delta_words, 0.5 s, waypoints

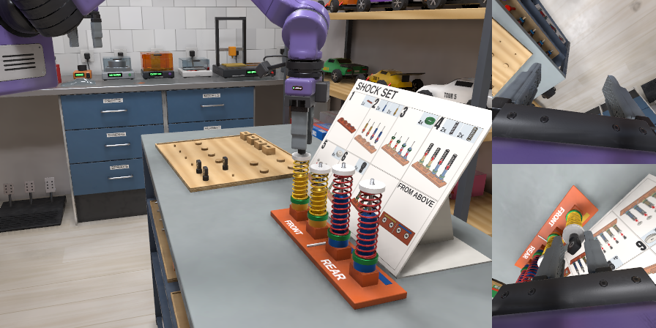R 108 222 825, 0 100 0, 36 0 93, 32. L -495 66 1401, 0 100 0, -86 0 50, 94. Base. Camera 1220, 0 31 95, 100 0 0

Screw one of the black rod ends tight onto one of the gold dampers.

R right 0 ccw 76 L right 0 B500500500
